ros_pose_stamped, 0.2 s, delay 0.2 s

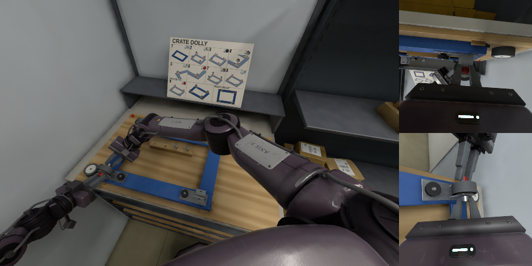R 576 220 83, -6 81 -58, 38 55 74, 17. L 524 261 80, 74 -51 -43, 56 83 0, 17. Base. Camera 130 -24 642, 64 -23 -74, -34 -94 0
right_pose: {position: {x: 0.5759, y: 0.2201, z: 0.0831}, orientation: {x: -0.159, y: -0.874, z: -0.445, w: 0.113}}
right_gripper: {position: 0.0167}
left_pose: {position: {x: 0.5236, y: 0.2611, z: 0.0802}, orientation: {x: 0.249, y: 0.809, z: -0.159, w: 0.508}}
left_gripper: {position: 0.0168}
base: {forward: 0.0000, left: 0.0000, turn_left: 0.000}

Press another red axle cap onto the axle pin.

right_pose: {position: {x: 0.5753, y: 0.2215, z: 0.0825}, orientation: {x: -0.151, y: -0.873, z: -0.447, w: 0.126}}
right_gripper: {position: 0.0004}
left_pose: {position: {x: 0.5222, y: 0.2620, z: 0.0810}, orientation: {x: 0.248, y: 0.807, z: -0.159, w: 0.512}}
left_gripper: {position: 0.0000}
base: {forward: 0.0001, left: 0.0001, turn_left: 0.000}
